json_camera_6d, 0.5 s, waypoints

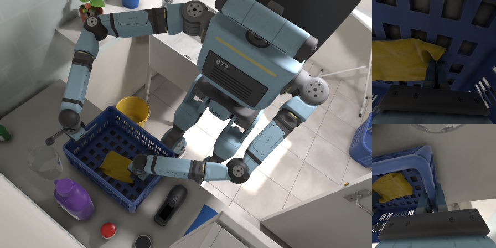R -489 64 1149, -20 50 85, -80 -58 15, 10. L -233 245 1242, -26 46 85, 78 61 -9, 3. Camera 2107, 20 -50 -84
{"right": {"position": [-0.489, 0.064, 1.149], "rotation": [-0.563, 0.648, -0.513, -0.802, -0.579, 0.149], "gripper": 0.010}, "left": {"position": [-0.233, 0.245, 1.242], "rotation": [0.564, -0.644, 0.516, 0.784, 0.615, -0.089], "gripper": 0.003}}

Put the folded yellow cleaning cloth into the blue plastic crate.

{"right": {"position": [-0.488, 0.063, 1.148], "rotation": [-0.553, 0.653, -0.517, -0.807, -0.573, 0.140], "gripper": 0.000}, "left": {"position": [-0.233, 0.247, 1.243], "rotation": [0.564, -0.644, 0.516, 0.780, 0.620, -0.079], "gripper": 0.026}}
